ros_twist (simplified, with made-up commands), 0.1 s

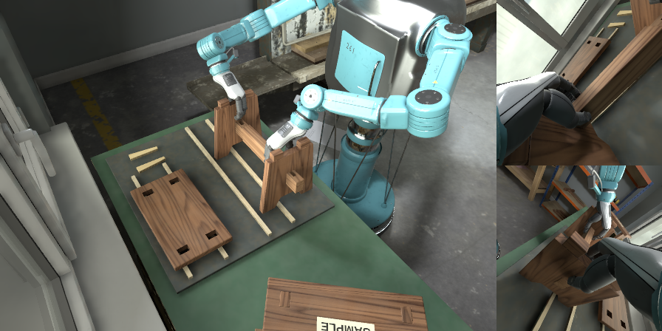R 563 -89 168, 0 8 -100, -1 100 8, 14, tips 16 31 124, 22 60 125, 4 61 125. L 561 147 144, 1 8 -100, -100 7 0, 22, tips 16 -29 124, 22 -66 126, 4 -65 125. Base. Camera 1069 787 986, -37 -58 -73, -85 53 0

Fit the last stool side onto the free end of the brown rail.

right_twist: {linear: {x: 0.000, y: 0.000, z: 0.000}, angular: {x: 0.00, y: 0.00, z: 0.00}}
right_gripper: {position: 0.000}
right_thumb: {thumb_x: 0.000, thumb_y: 0.000, thumb_z: 0.000}
right_index: {index_x: 0.000, index_y: 0.000, index_z: 0.000}
right_middle: {middle_x: 0.000, middle_y: 0.000, middle_z: 0.000}
left_twist: {linear: {x: -0.001, y: -0.025, z: -0.008}, angular: {x: -0.02, y: 0.01, z: 0.02}}
left_gripper: {position: 0.007}
left_thumb: {thumb_x: 0.000, thumb_y: 0.000, thumb_z: 0.000}
left_index: {index_x: 0.000, index_y: 0.000, index_z: 0.000}
left_middle: {middle_x: 0.000, middle_y: 0.000, middle_z: 0.000}
cmd_vel: {linear: {x: 0.000, y: 0.000}, angular: {z: 0.00}}
